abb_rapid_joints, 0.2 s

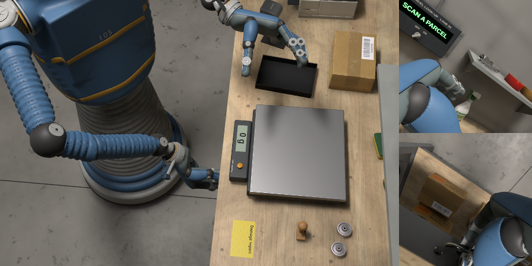R joints 84 16 50 92 16 28 90, 732 74 53, 70 70 -17, -12 -13 -98, 0, tips 27 63 198, 37 87 200, 7 84 200, -22 91 194. L joints 148 43 21 140 15 73 26, 695 308 525, 84 -44 -32, -48 -88 -4, 154, tips 26 17 196, 37 -167 199, 7 -168 200, -22 -169 194. Torso joints 339. Camera 1395 -444 1809, -44 28 -86, 62 79 -6
T_ROB_R: MoveAbsJ [84.2,15.8,50.3,92.3,15.8,27.5,90.5], vmax, fine, tool0;
T_ROB_R: g_MoveTo 0.0;
T_ROB_R: Set_thumb [26.9,63.5,198.2];
T_ROB_R: Set_index [36.8,87.1,199.9];
T_ROB_R: Set_middle [7.3,84.5,200.0];
T_ROB_R: Set_ring [-22.0,91.1,193.6];
T_ROB_L: MoveAbsJ [147.9,43.2,21.2,140.4,15.3,72.5,26.0], vmax, fine, tool0;
T_ROB_L: g_MoveTo 153.6;
T_ROB_L: Set_thumb [26.4,17.3,196.4];
T_ROB_L: Set_index [37.1,-167.0,198.5];
T_ROB_L: Set_middle [7.0,-167.6,199.6];
T_ROB_L: Set_ring [-22.1,-168.6,193.7];
Set_torso [339.1];

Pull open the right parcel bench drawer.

T_ROB_R: MoveAbsJ [84.0,17.5,50.5,94.5,14.7,28.5,90.6], vmax, fine, tool0;
T_ROB_R: Set_thumb [27.9,76.5,193.2];
T_ROB_R: Set_index [36.8,75.1,196.9];
T_ROB_R: Set_middle [7.3,83.5,198.0];
T_ROB_R: Set_ring [-22.0,89.1,192.6];
T_ROB_L: MoveAbsJ [147.9,43.2,21.2,140.4,15.3,72.6,26.0], vmax, fine, tool0;
